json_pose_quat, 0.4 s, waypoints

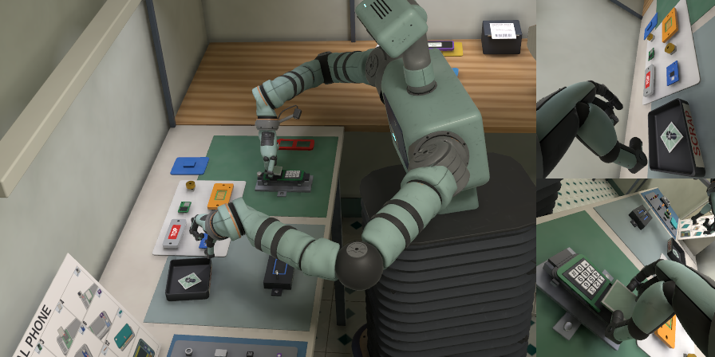R 406 -200 867, -1 -6 -100, 27 96 -5, 21, tips 14 16 91, 14 62 91, 5 38 54. L 608 154 943, 37 -7 -93, -39 89 -22, 31, tips 13 -10 91, 13 -69 91, 5 -37 62. Base. Camera 499 1518 2096, -4 -81 -59, -99 11 -9
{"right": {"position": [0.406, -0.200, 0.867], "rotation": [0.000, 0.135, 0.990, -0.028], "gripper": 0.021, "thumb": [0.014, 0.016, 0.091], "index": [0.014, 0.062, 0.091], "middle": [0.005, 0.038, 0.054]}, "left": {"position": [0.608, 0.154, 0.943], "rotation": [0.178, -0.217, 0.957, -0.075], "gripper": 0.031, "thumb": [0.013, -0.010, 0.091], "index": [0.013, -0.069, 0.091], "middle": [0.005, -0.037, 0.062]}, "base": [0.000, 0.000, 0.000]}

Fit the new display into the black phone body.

{"right": {"position": [0.407, -0.199, 0.858], "rotation": [-0.002, 0.134, 0.989, -0.054], "gripper": 0.006, "thumb": [0.013, 0.019, 0.090], "index": [0.014, 0.058, 0.090], "middle": [0.005, 0.037, 0.055]}, "left": {"thumb": [0.013, -0.009, 0.091], "middle": [0.005, -0.037, 0.063]}}
